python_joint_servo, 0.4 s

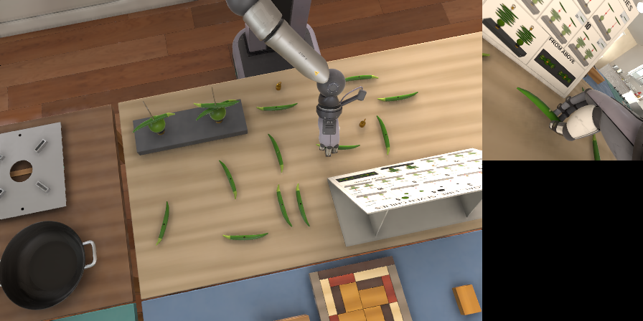R joints 105 14 49 75 -112 -47 94, 646 -31 31, 7 6 -100, 97 -24 6, 7, tips 13 28 104, 20 48 105, 4 47 106, -8 34 49. Torso joints 710. Base. Camera 984 -310 1109, -31 3 -95, 19 98 -3
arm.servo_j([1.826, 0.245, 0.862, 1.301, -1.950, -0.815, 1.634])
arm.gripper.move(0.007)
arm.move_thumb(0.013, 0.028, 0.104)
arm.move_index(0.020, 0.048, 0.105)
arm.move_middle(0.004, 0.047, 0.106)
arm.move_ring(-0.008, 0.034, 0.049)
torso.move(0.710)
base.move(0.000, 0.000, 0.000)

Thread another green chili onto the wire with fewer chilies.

arm.servo_j([2.003, 0.587, 0.789, 1.586, -1.992, -0.772, 1.540])
arm.gripper.move(0.000)
arm.move_thumb(0.013, 0.041, 0.100)
arm.move_index(0.018, 0.041, 0.102)
arm.move_middle(0.004, 0.040, 0.103)
arm.move_ring(-0.008, 0.035, 0.048)
